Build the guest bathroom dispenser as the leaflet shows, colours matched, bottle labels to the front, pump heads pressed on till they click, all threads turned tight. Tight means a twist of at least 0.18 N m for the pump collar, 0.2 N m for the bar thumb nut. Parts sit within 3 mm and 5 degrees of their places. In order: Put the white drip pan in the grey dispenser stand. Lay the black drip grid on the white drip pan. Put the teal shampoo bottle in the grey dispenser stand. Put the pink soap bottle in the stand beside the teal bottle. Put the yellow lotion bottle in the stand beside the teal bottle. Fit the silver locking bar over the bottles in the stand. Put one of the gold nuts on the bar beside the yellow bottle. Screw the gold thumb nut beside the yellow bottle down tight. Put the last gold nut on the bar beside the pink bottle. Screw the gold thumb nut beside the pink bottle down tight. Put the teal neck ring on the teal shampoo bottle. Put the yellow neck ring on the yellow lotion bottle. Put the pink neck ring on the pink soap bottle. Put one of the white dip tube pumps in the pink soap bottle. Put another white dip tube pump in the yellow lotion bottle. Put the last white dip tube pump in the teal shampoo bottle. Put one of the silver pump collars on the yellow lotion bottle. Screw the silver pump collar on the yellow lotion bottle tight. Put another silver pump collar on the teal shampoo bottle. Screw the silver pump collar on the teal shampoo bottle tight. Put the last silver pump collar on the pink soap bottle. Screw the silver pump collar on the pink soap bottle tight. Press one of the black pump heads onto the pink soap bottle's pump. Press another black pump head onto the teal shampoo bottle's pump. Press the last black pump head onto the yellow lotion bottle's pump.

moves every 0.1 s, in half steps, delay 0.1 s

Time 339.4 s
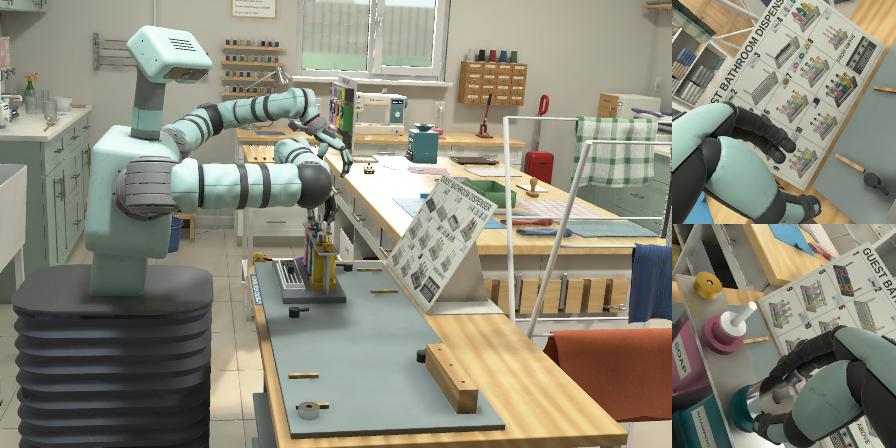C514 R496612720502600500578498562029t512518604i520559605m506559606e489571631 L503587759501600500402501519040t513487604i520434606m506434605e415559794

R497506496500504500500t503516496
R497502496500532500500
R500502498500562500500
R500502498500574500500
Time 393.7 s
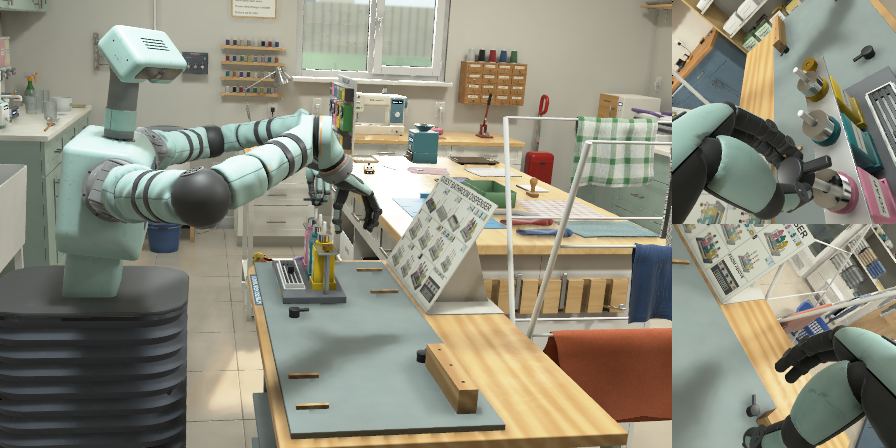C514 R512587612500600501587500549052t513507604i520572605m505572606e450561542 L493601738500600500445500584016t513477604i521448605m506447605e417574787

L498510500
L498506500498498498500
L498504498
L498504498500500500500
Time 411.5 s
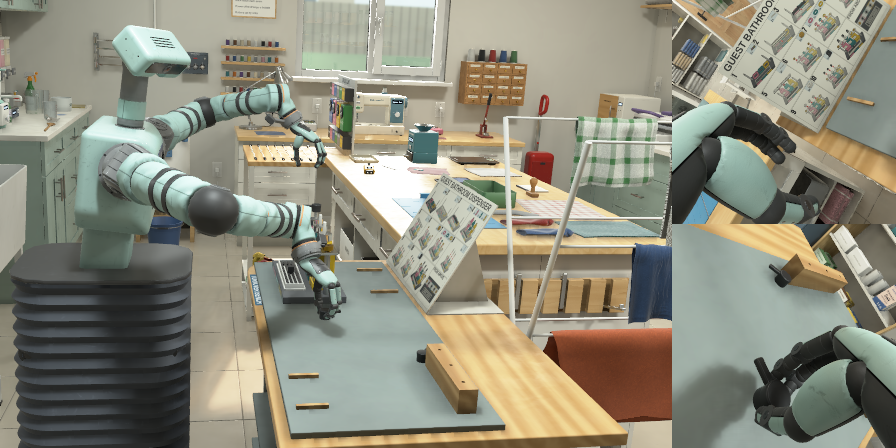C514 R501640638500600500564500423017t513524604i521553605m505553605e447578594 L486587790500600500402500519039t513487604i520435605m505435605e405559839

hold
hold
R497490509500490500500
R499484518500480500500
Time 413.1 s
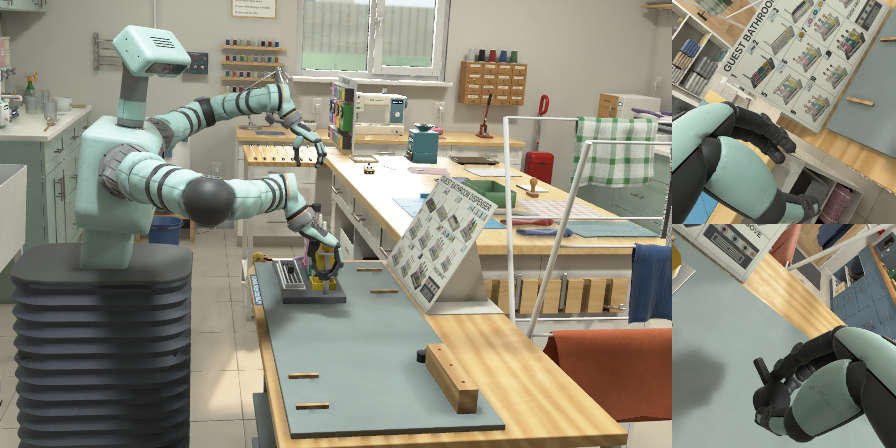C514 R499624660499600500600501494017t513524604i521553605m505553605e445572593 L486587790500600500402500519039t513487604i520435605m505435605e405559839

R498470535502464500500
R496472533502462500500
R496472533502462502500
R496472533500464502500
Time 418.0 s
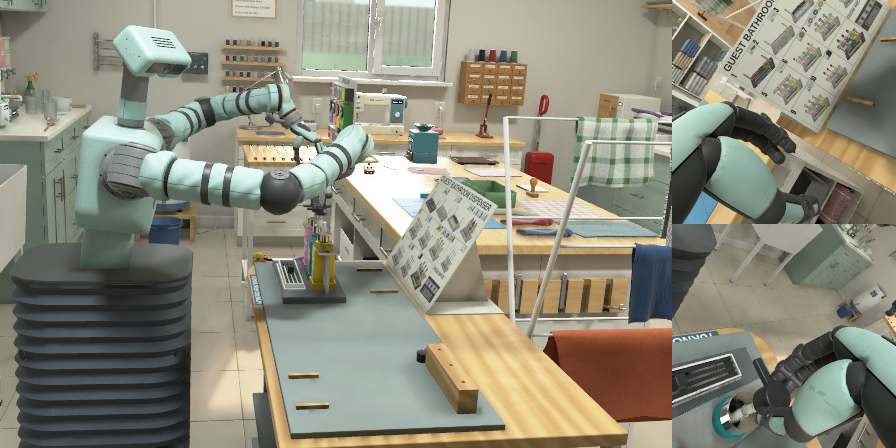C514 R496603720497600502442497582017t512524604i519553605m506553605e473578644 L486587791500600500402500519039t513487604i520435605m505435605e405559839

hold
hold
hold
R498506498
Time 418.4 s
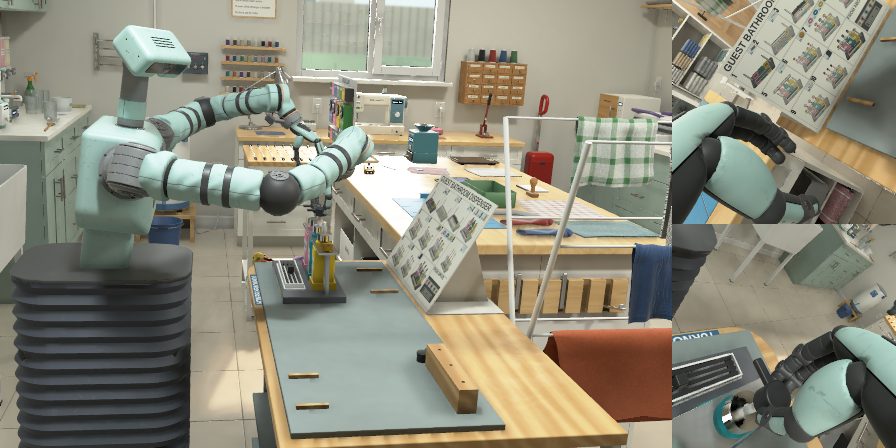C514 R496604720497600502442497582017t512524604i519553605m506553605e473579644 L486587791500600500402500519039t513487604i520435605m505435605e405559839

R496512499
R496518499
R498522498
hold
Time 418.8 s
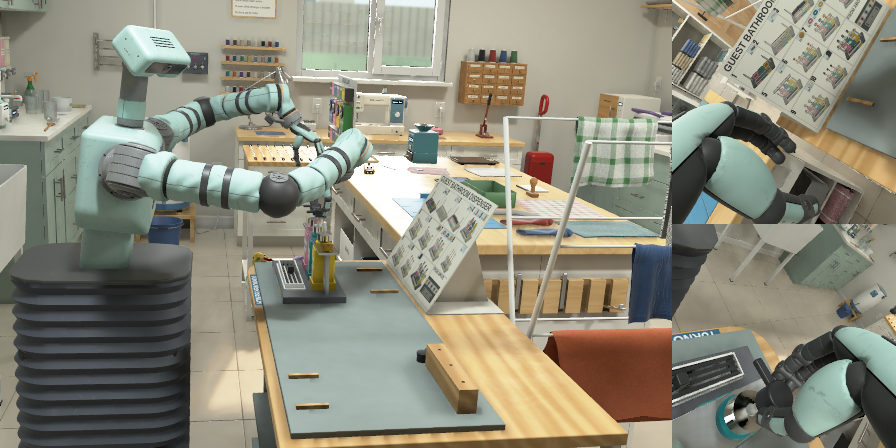C514 R496605720497600502442497582016t512524604i519552605m506552604e473580644 L485587791500600500402500519039t513487604i520435605m505435605e405559839

hold
R499504496i499492497
R499498496
R498496498
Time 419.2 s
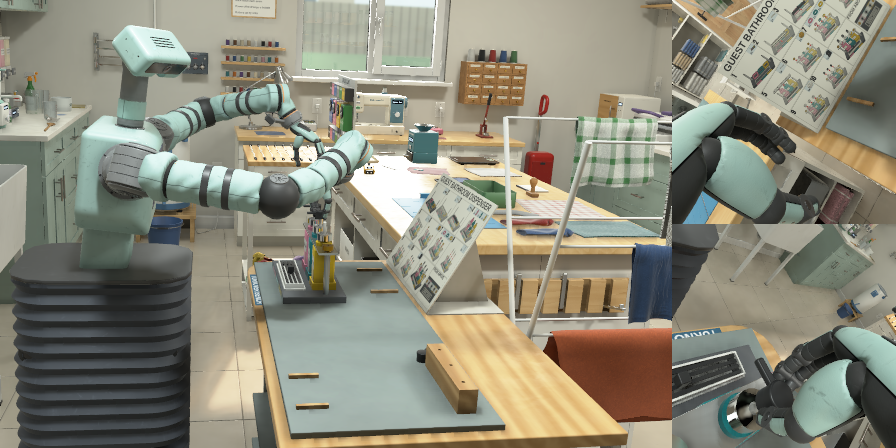C514 R496606720497600502442497582016t512524604i519552605m506552604e473580644 L486587791500600500402500519039t513487604i520435605m505435605e405559839

R498494498
hold
hold
hold
hold
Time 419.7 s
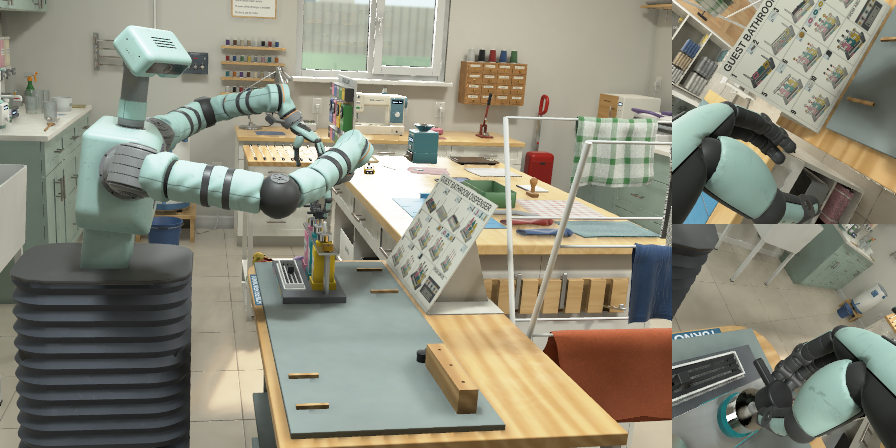C514 R496606720497600501442497582016t512524604i520552605m506553605e473580644 L486587791500600500402500519039t513487604i520435605m505435605e405559839

R498494498
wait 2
R497496496504504501500t503520493
R497498496509510503500
R497500494511514502500
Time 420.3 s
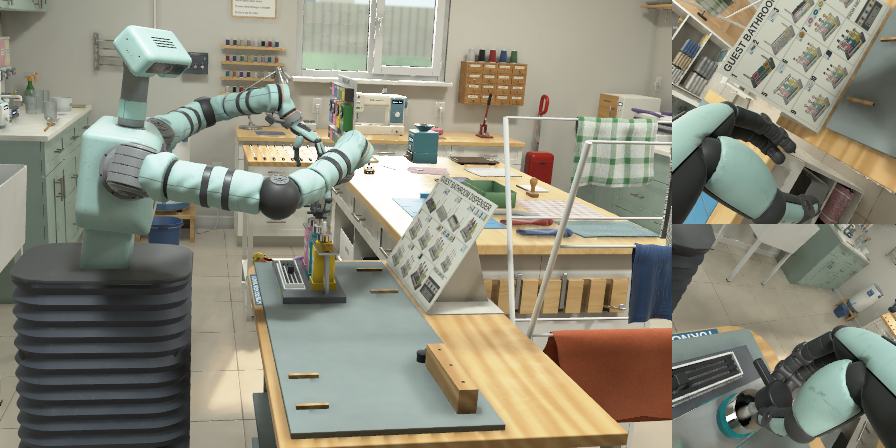C514 R496606720496600504444495583016t512524604i520553605m506553605e473581643 L486587791500600500402500519039t513487604i520435605m505435605e405559839

R497500494511514502500
hold
hold
hold
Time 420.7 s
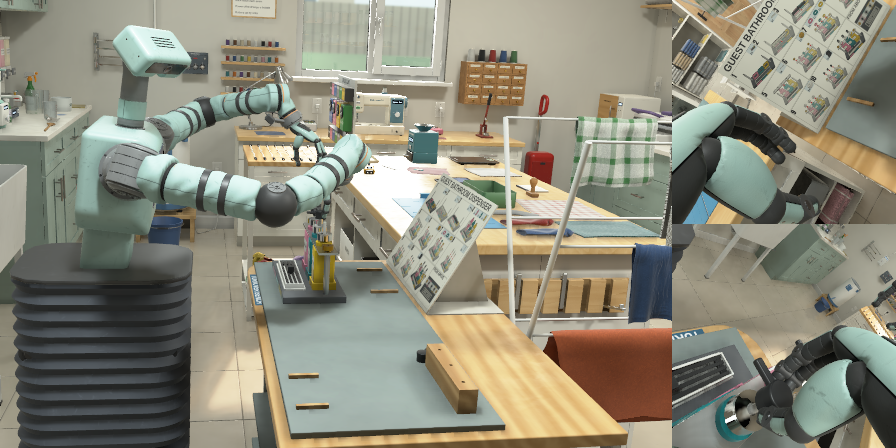C514 R496606720495599510451489586016t512524604i520553605m506553605e472584639 L486587790500600500402500519039t513487604i520435605m505435605e405559839

Rt503514496i499493498m499493498
R498498498t501505499i500498499m500497499
Rt500499500i500501500m500501500
Rt500499500i500501500
Rt500498500i499502500m500502500
Rt500498500i500502500m500502500
Rt500495500i500506500m500507500
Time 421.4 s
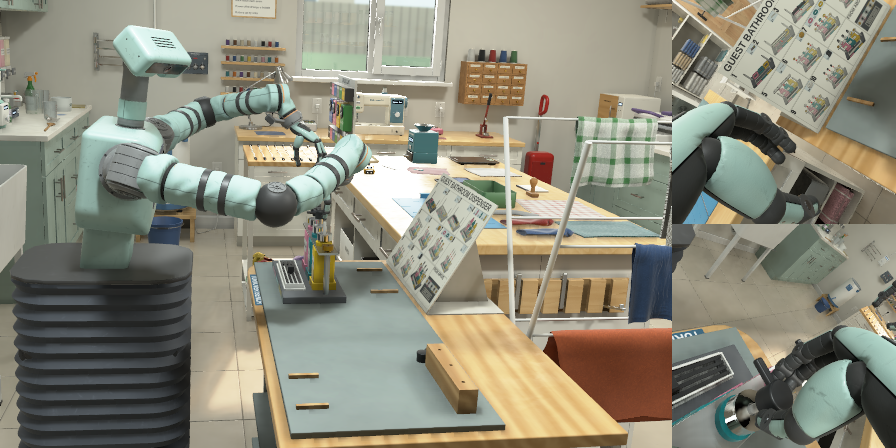C514 R496606720495599509451490586021t511522604i520555605m506555605e472584639 L486587791500600500402500519039t513487604i520435605m505435605e405559839

Rt501490500i500510500m500511500
Rt501492500m500509500
Rt501495500
hold
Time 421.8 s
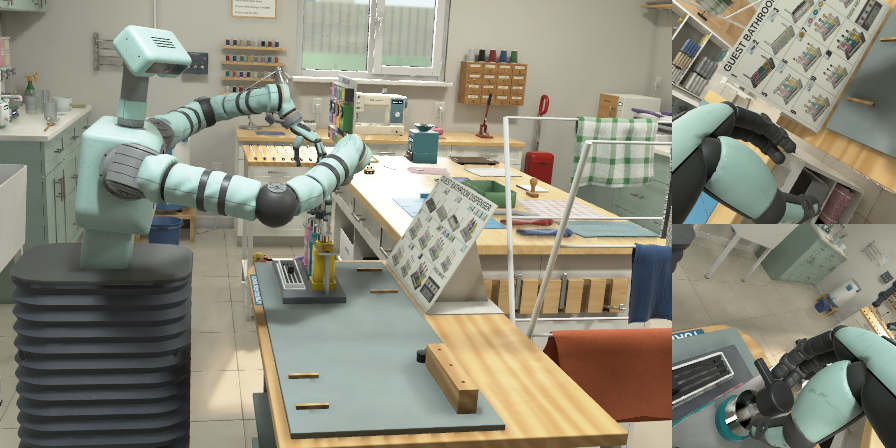C514 R496606720495599509451490586038t512514604i520564605m506565605e472584639 L486587791500600500402500519039t513487604i520435605m505435605e405559839

hold
R498494498
R497472496
R495452497
R496448499
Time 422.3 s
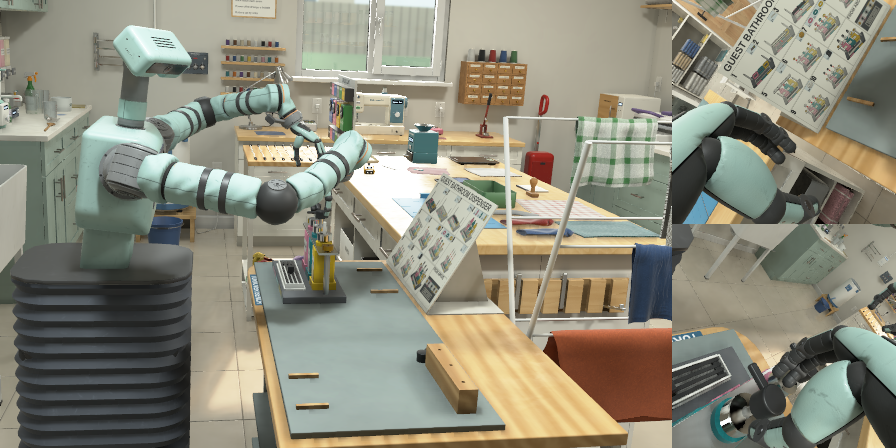C514 R496602720495599509451490586040t512513604i520565605m506566605e472582639 L486587791500600500402500519039t513487604i520435605m505435605e405559839

R498456498
R497474496
hold
hold
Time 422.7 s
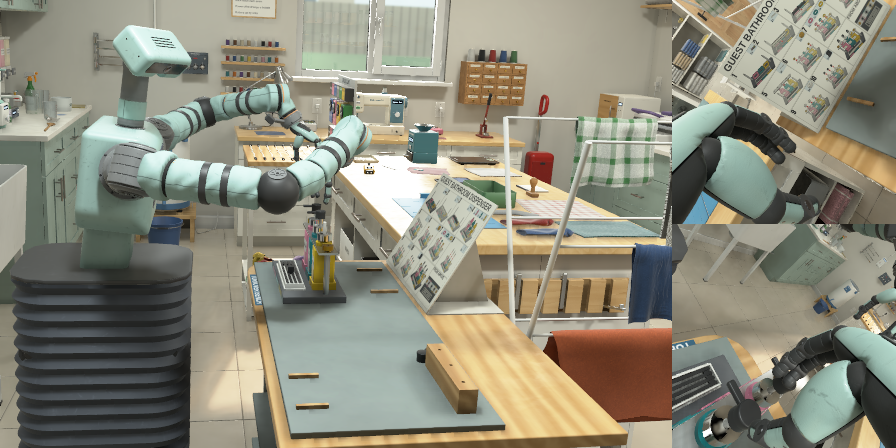C514 R496595720495599509451490586040t512513604i520565605m506566605e473577640 L486587791500600500402500519039t513487604i520435605m505435605e405559839

hold
B501496500
B505486500
B509472500
B513460500
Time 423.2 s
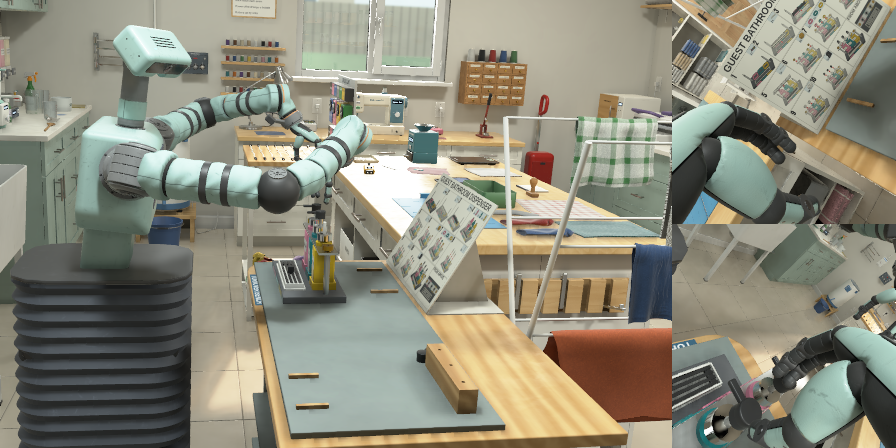C514 R496595718496600509451490586040t512513604i520565605m506566605e474577637 L486587790500600499402501519039t513487604i520435605m505435605e406559836

B516451500
B517448500
B517450500
B515456500
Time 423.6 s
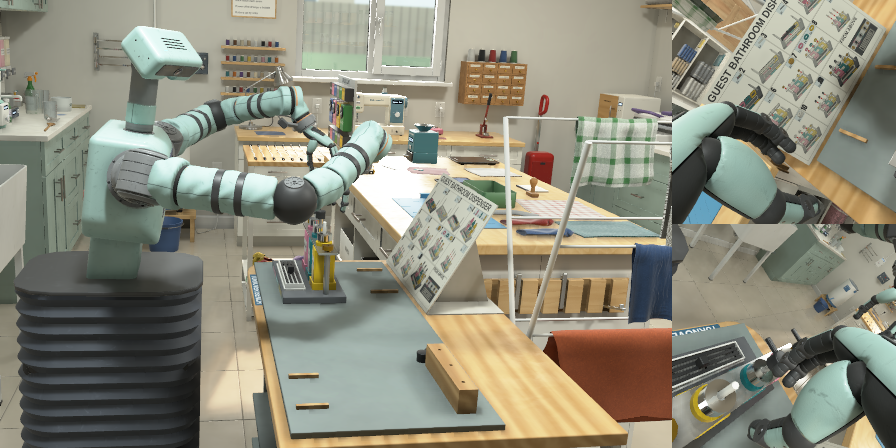C514 R509596694495599510451489586040t512513604i520565605m506566605e486577613 L499587765500600501402500519039t513487604i520435605m505435605e418559812

B511467500
B506481500
hold
hold
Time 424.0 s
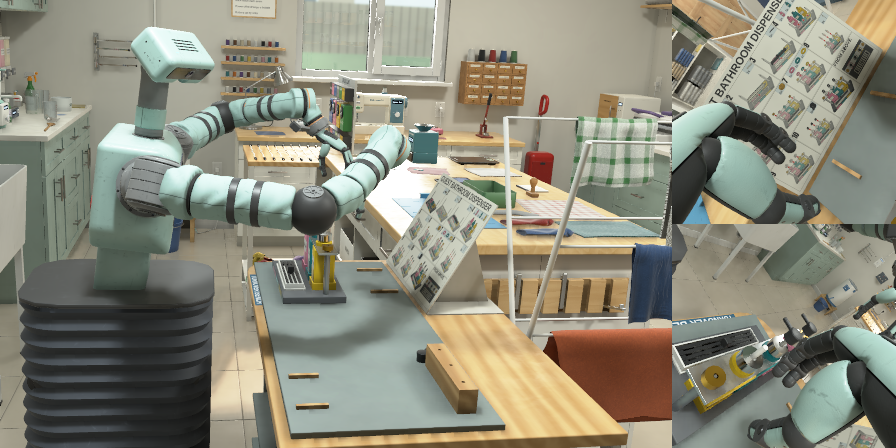C514 R514596683495599510451489586040t512513604i520565605m506566605e491577605 L504587754500600501402500519039t513487604i520435605m505435605e422559804

hold
hold
hold
hold
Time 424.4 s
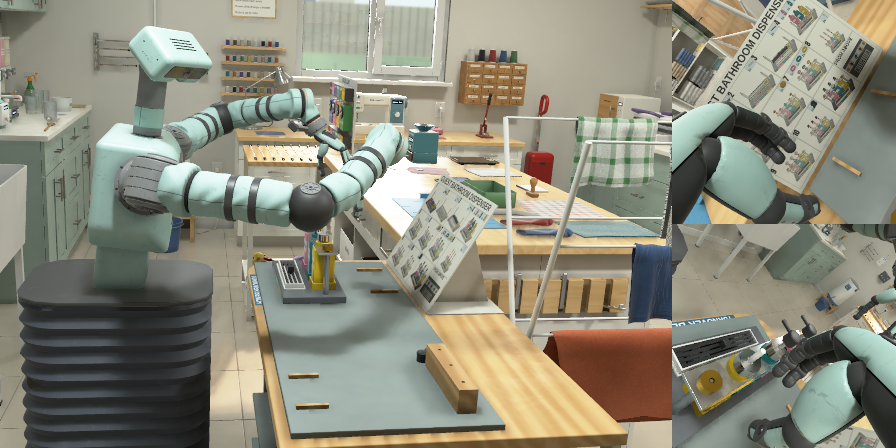C514 R513595685495599509451490586040t512513604i520565605m506566605e491577605 L503587756500600500402500519039t513487604i520435605m505435605e423559803

hold
R496496501
hold
hold
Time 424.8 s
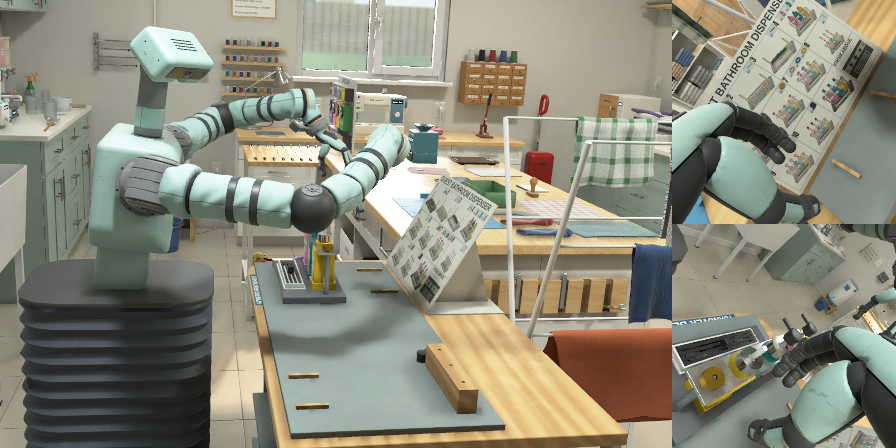C514 R514595684495599509451489586040t512513604i520565605m506566605e491577605 L504587755500600500402500519039t513487604i520435605m505435605e423559803

R505504483500510500500
R511512468498520502500
R515516457498526502500
R518520450498532502500
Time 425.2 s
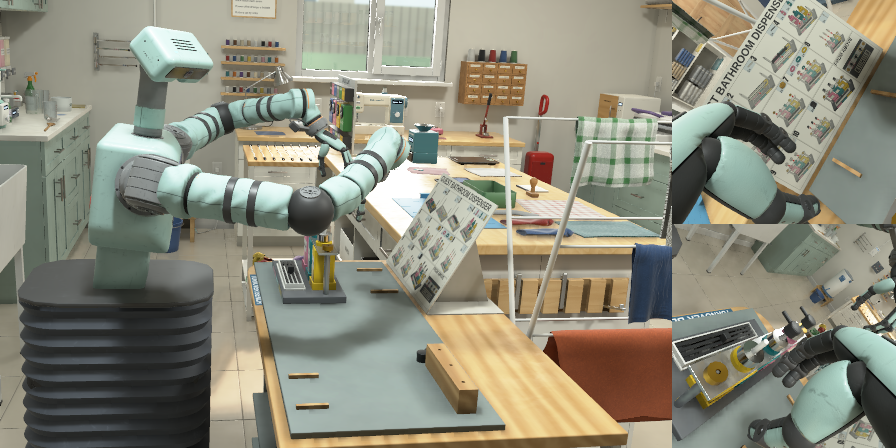C514 R515597681495599509457490590040t512513604i520565605m506566605e490578601 L504587755500600500402500519039t513487604i520435605m505435605e423559803

R519522448496536501500
R521522448496536501500
R521522448496536503500
R521524446496536503500
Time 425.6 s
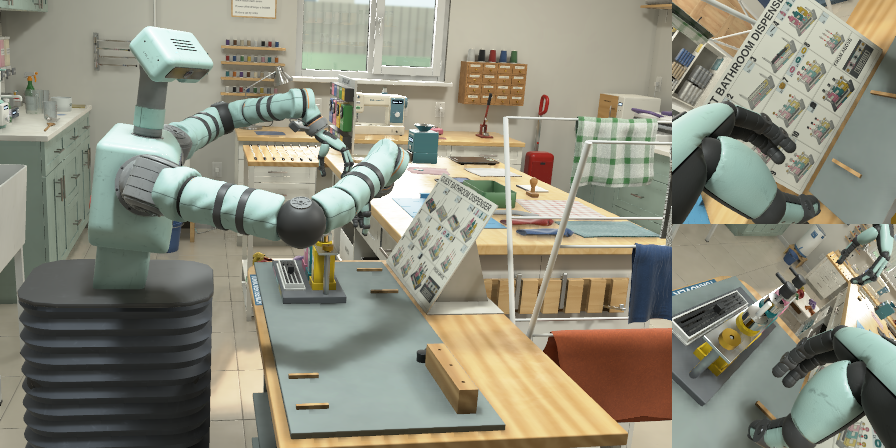C514 R521603669496600508486492599040t512513604i520565605m506566605e485581586 L504587755500600500402500519039t513487604i520435605m505435605e423559803

R521524446498536502500
R519522448498536500500
R519522448496538501500
R521522448496538501500
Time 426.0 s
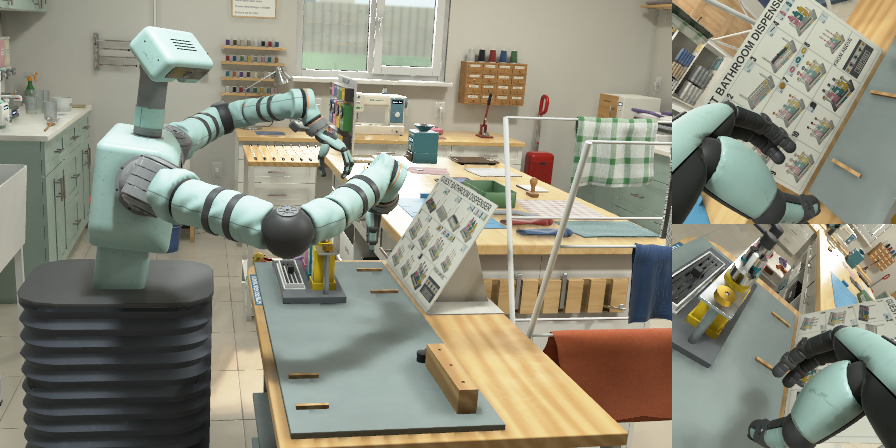C514 R526608659497600507511493599040t512513604i520565605m506566605e481583578 L504587755500600500402500519039t513487604i520435605m505435605e423559803

R521522448498536500500
R521522448498536500500
R519522448496536501500
R519524448496536501500
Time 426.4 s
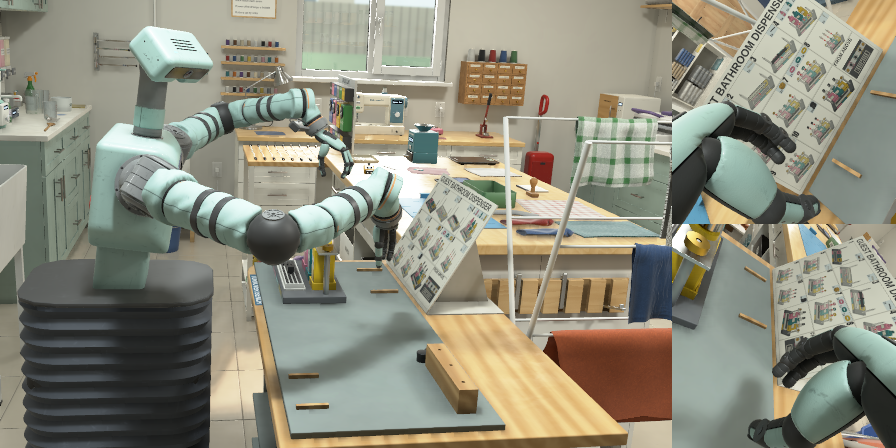C514 R531614647498600506539496592040t512513604i520565605m506566605e475583570 L504587755500600500402500519039t513487604i520435605m505435605e423559803

R521524448498536500500
R521522448498536500500
R519522448496536501500
R519522448496536501500
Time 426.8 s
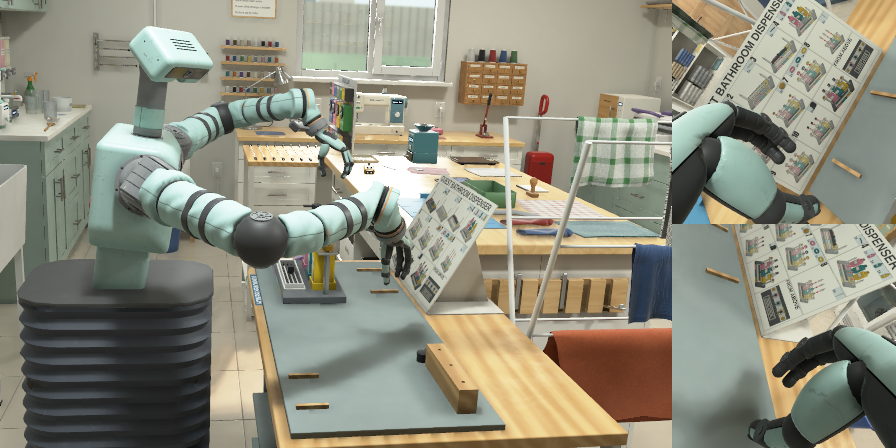C514 R536620635498600504563498578040t512513604i520565605m506566605e470582565 L504587755500600500402500519039t513487604i520435605m505435605e423559803

R522522450498538498500
R522522450498538498500
R519522448498536500500
R519524448498536500500
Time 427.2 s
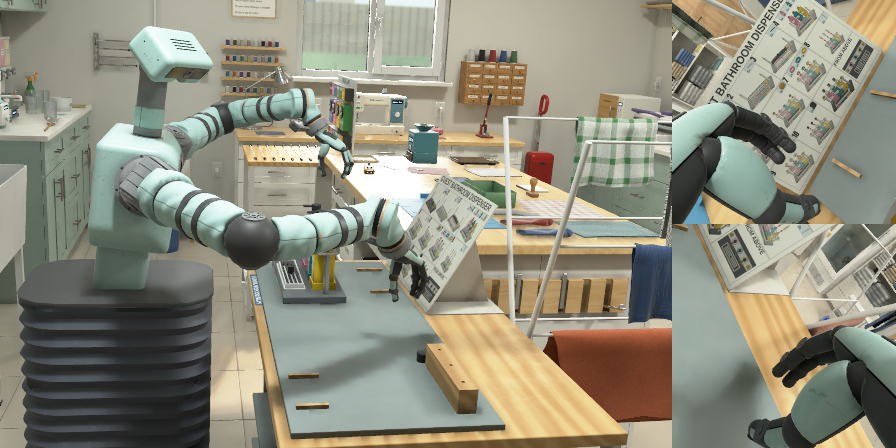C514 R542625624499600503582499557040t512513604i520565605m506566605e467582561 L504587755500600500402500519039t513487604i520435605m505435605e423559803

R522524450496536499500
R522522450496536499500
R517520456498532498500
R512518465498526498500
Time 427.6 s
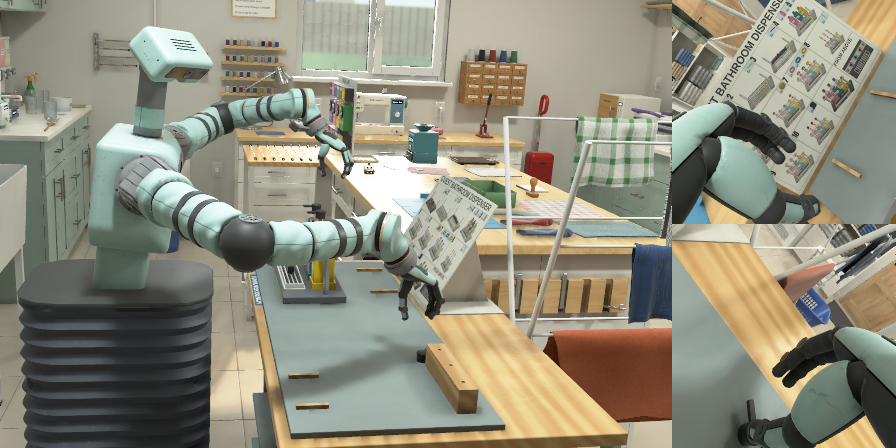C514 R547631612499600501595500532040t512513604i520565605m506566605e466583560 L504587755500600500402500519039t513487604i520435605m505435605e423559803

R508522476498516498500
R502526489500508498500
R500516498
hold
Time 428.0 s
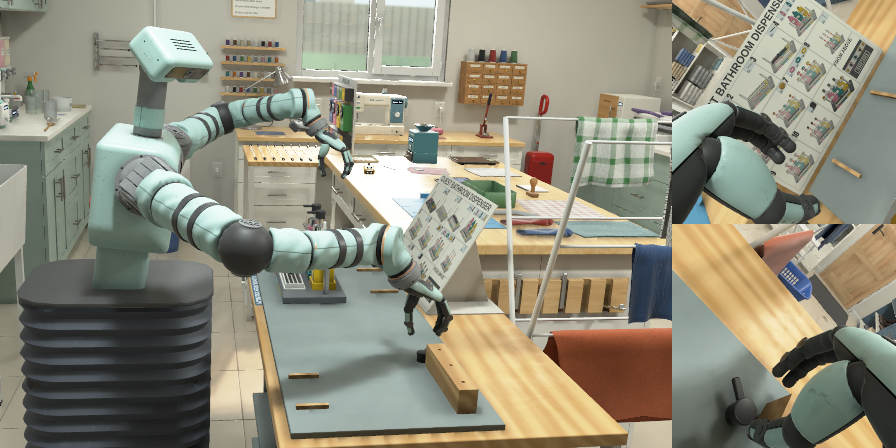C514 R550637607500600501598500519040t512513604i520565605m506566605e465585560 L504587755500600500402500519039t513487604i520435605m505435605e423559803

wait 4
R498496500
hold
hold
R496512501t500505500i500495500m500495500
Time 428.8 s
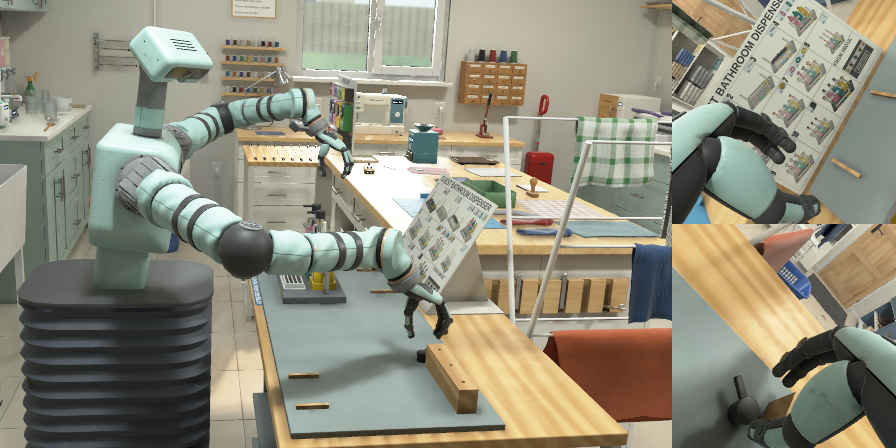C514 R550637607500600501598500519040t512513604i520565605m506566605e465586561 L504587755500600500402500519039t513487604i520435605m505435605e423559803

R496526501498500500500
R498532500t500505500m500495500
R498532500t500504500i500496500m500495500
R498530498t500504500i500496500m500495500
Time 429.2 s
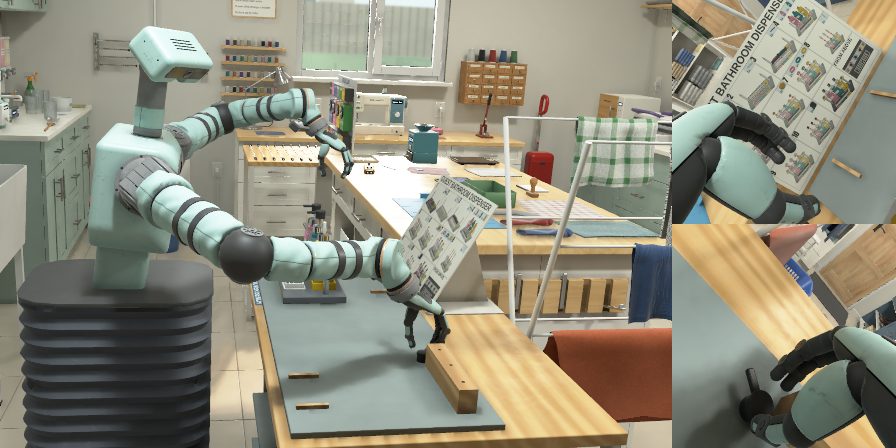C514 R550644607500600500598500519031t512517604i520561605m506561605e466588561 L504587755500600500402500519039t513487604i520435605m505435605e423559803

R498526500t500504500i500496500m500495500
R496514501t500504500i500496500m500495500
Rt500504500i500496500m500495500
Rt500504500i500496500m500499500
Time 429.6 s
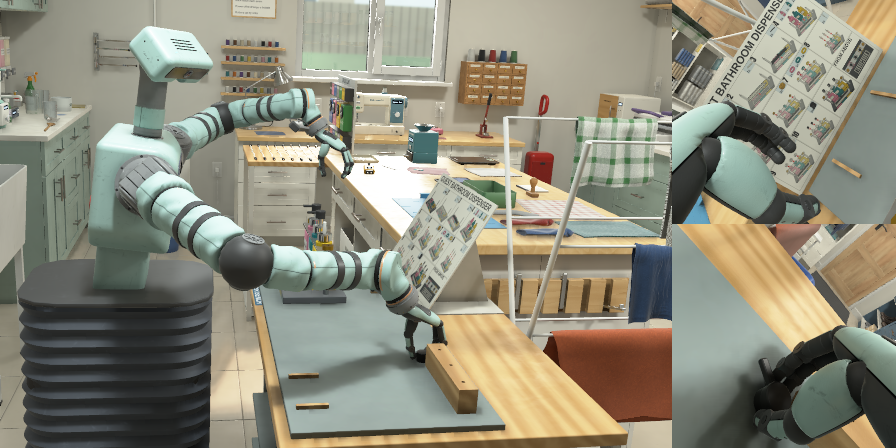C514 R549649607500600500598500519022t513521604i520556605m506555606e465591562 L504587755500600500402500519039t513487604i520435605m505435605e423559803

Rt500499500i500496500
Rt500504499i500499500m500497499
Rt501512497i499496498m499492497
Rt502519494i499493497m499490496
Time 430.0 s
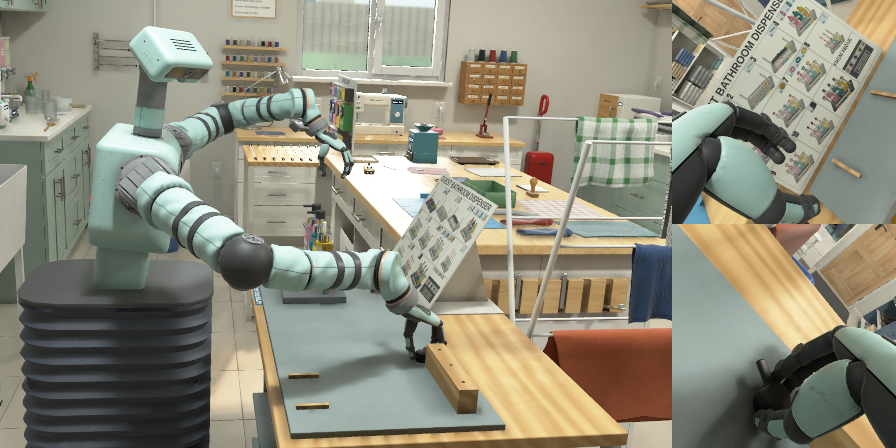C514 R549649607500600500598500519020t512521605i520554606m506554606e465591562 L504587755500600500402500519039t513487604i520435605m505435605e423559803

Rt502515496i499494498m499493497
Rt501514496m500493497
R498494500
R498484500
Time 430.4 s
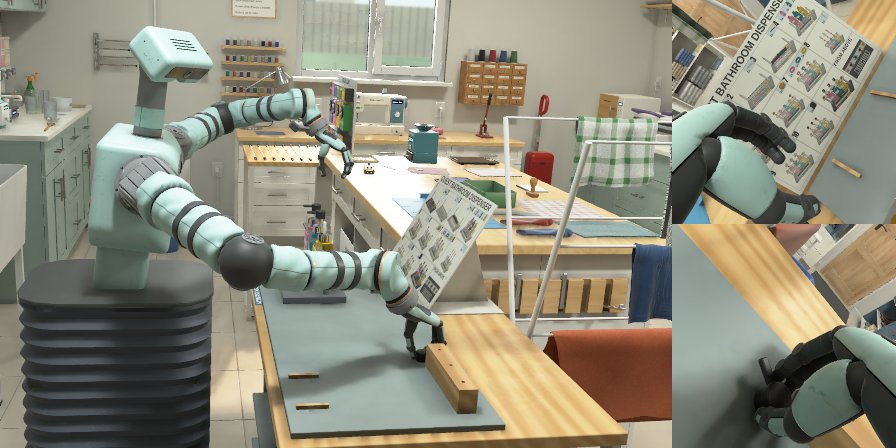C514 R549649607500600500598500519018t513523604i520554605m505553605e465591562 L504587755500600500402500519039t513487604i520435605m505435605e423559803

R498472500
R498466500
R498464500
R498464500
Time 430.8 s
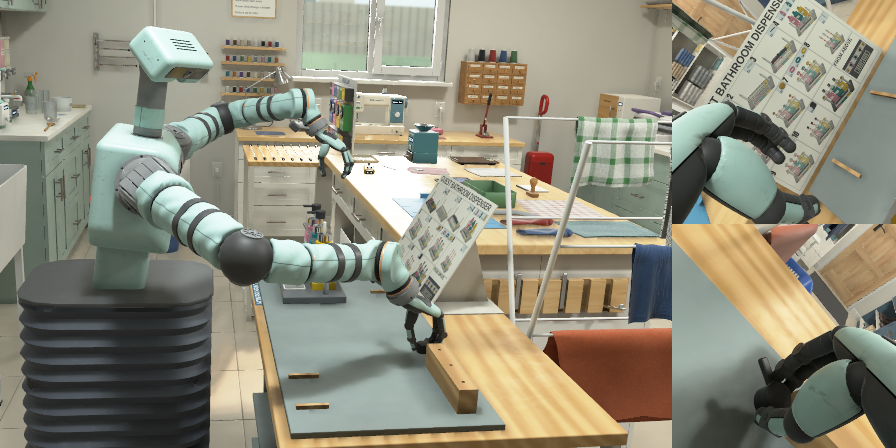C514 R549643607500600500598500519018t513523604i520553605m505553605e465589561 L504587755500600500402500519039t513487604i520435605m505435605e423559803

R498470500
R498482500
hold
hold
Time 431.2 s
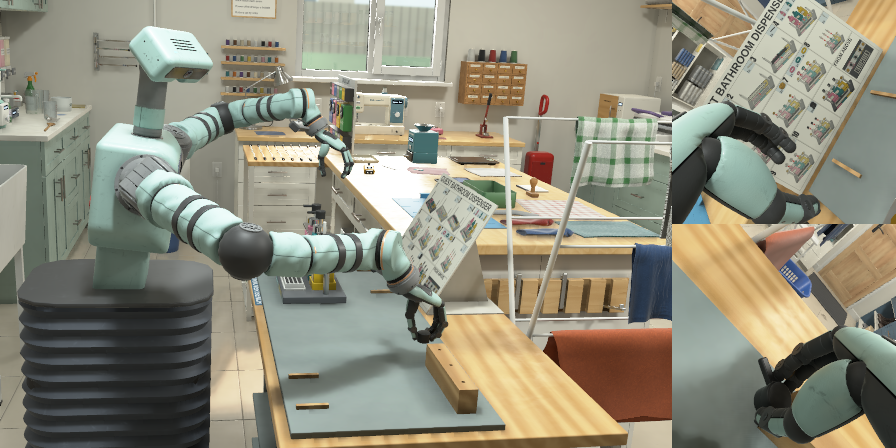C514 R549639607500600500598500519018t513523604i520553605m505553605e465586561 L504587755500600500402500519039t513487604i520435605m505435605e423559803

hold
R495478505500496500500
R490460514500490500500
R482464527500482500500
R475474543500474500500
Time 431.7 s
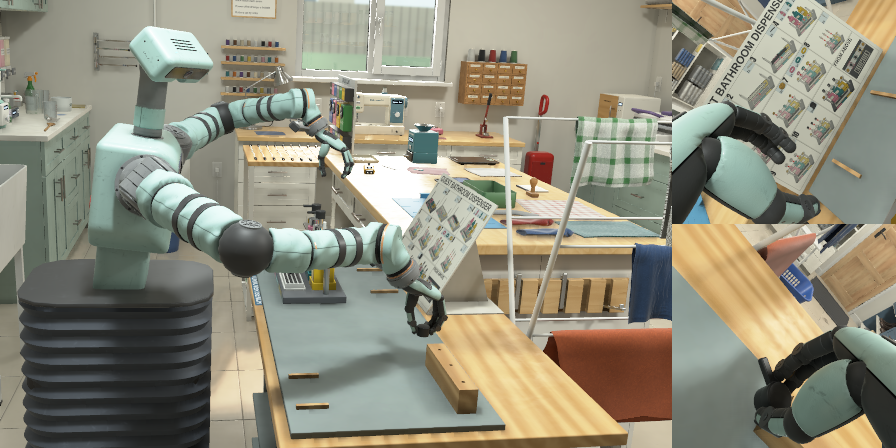C514 R549634609500600500598500522018t513523604i520553605m505553605e465585560 L504587755500600500402500519039t513487604i520435605m505435605e423559803

R472476552500466500500
R471474556500464500500t500515496i499494498m500492497
R469474556502464502500t501517495i499493498m500491497
R467476556502462502500t501519494i499492497m499490496
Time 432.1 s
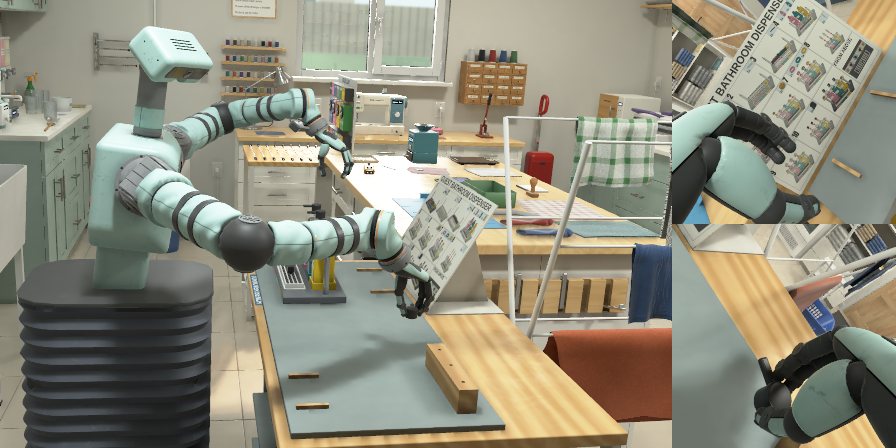C514 R543629619501600499590500544018t513523604i520553605m505553605e466583560 L504587755500600500402500519039t513487604i520435605m505435605e423559803

R467474556500462500500t501520494i499491498
R469474556500464500500
R469476556500464502500
R470476558500462502500
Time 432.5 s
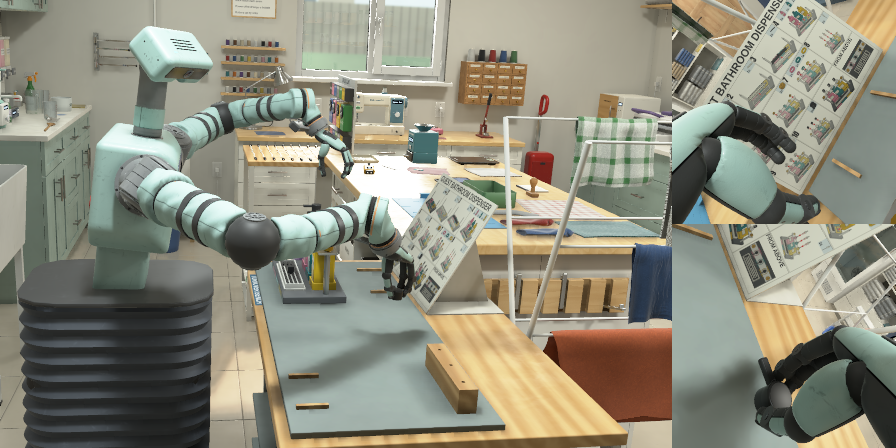C514 R536624632501600500574500568017t512524604i520553605m505553605e468582563 L504587755500600500402500519039t513487604i520435605m505435605e423559803

R469476556502462502500t502517494i499492497
R469474556502464500500t501515495i499493497m500491496
R469474556500464500500t502516494
R467474556500462502500t501513496i499495498m500492497
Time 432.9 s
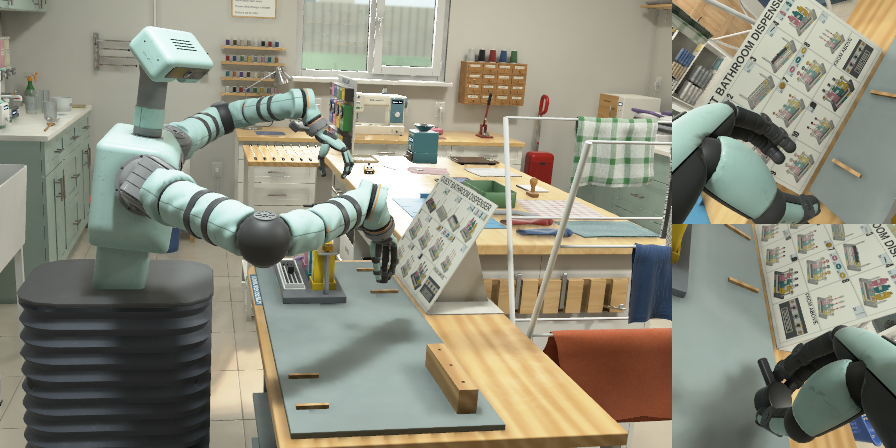C514 R529620644500600500551500586017t512524604i520553605m505553605e473583567 L504587755500600500402500519039t513487604i520435605m505435605e423559803

R467476556500462502500m500493497
R469476556500464500500t501515496i499494499m500492497
R471474554502464500500t501514496m500493497
R469474554502464500500
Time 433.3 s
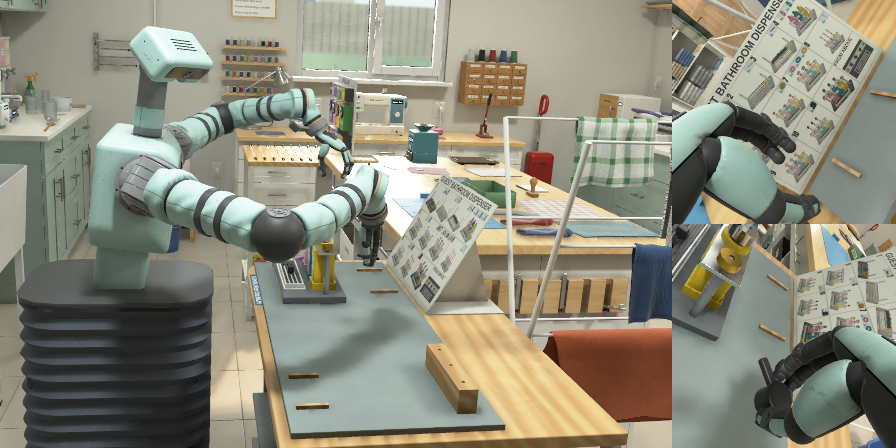C514 R522615657500600499525501597017t512523604i520553605m505553605e478582575 L504587755500600500402500519039t513487604i520435605m505435605e423559803

R467476556500464500500
R469476556500464502500
R469474556500462502500
R469474554500462500500
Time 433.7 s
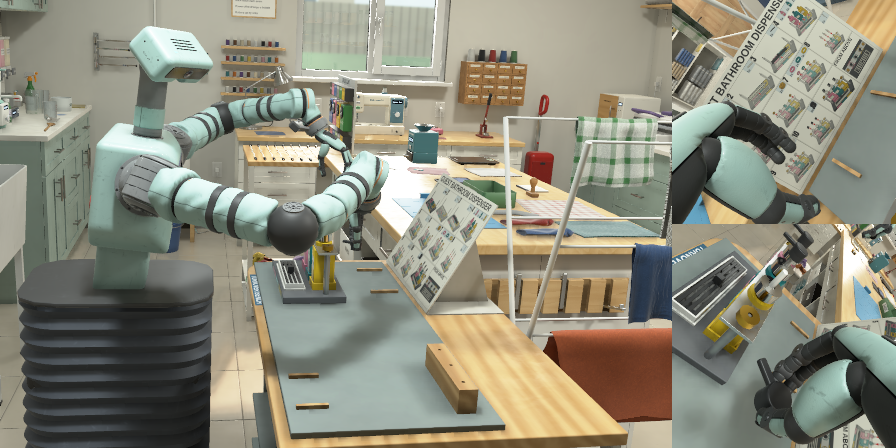C514 R516610670499600500497500600018t512523604i520553605m505553605e484582585 L504587755500600500402500519039t513487604i520435605m505435605e423559803

R469476554502464500500t502515496i499494498m500492497
R469476554502464500500t502514496
R469476554500464500500t502515496
R469474556500464500500t502517495i499493498m499491497
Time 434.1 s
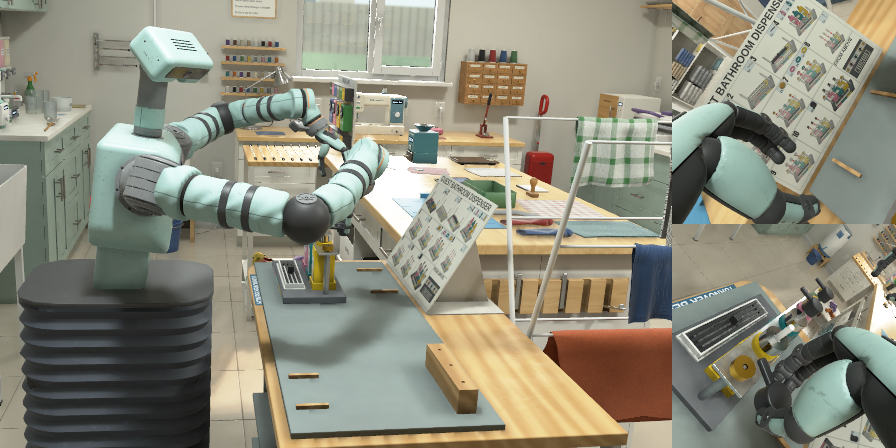C514 R509605682499600500468500595017t512523604i520553605m506553605e489580598 L504587755500600500402500519039t513487604i520435605m505435605e423559803

R467474556502464500500t502519494i499492497m499490496
R469476554502464500500t502520494i499491497
R472478548502468500500
R474484539500474500500
